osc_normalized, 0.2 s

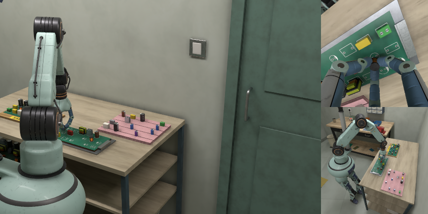R 394 279 51, -1 0 -100, 87 49 -1, 11, tips 0 -13 145, 12 7 145, -12 7 145. Base. Camera -924 -955 918, 81 43 -40, 47 -88 1

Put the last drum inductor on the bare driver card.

[-0.001, -0.001, -0.038, 0.000, 0.000, 0.000, 0.77, 0.000, 0.000, 0.000, 0.000, 0.000, 0.000, 0.000, 0.000, 0.000, 0.000, 0.000, 0.000]
